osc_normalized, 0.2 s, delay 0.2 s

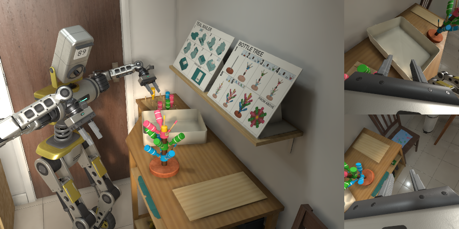R 391 -250 374, 61 0 -79, -1 -100 0, 43. L 204 571 214, 74 -29 -61, -33 -94 4, 48. Base. Camera 1117 -1055 1047, -38 79 -47, 90 44 1

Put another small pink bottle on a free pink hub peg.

[0.000, 0.000, 0.000, 0.000, 0.000, 0.000, 0.21, -0.081, 0.170, -0.204, 0.000, -0.064, -0.002, 0.12, 0.000, 0.000, 0.000]
